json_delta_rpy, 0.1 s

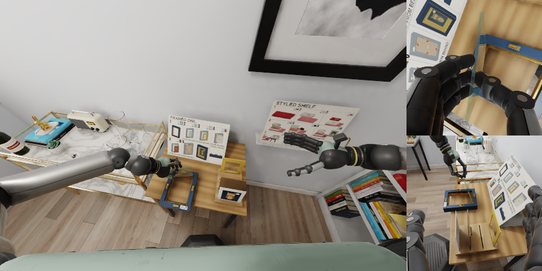R 399 -326 428, 30 89 -34, 95 -30 7, 126, tips 0 -75 145, 23 74 147, 0 74 147, -23 74 147. L 479 129 191, 37 -41 -83, -93 -8 -37, 0, tips 0 8 144, 23 -8 147, 0 -7 147, -23 -7 146. Base. Camera 132 -4 843, 66 -2 -75, -3 -100 0

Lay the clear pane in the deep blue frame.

{"right": {"position": {"x": -0.2, "y": 0.4, "z": 0.2}}, "left": {"position": {"x": -0.5, "y": 0.5, "z": -5.1}, "rotation": {"roll": -0.2, "pitch": -0.2, "yaw": -0.3}}}
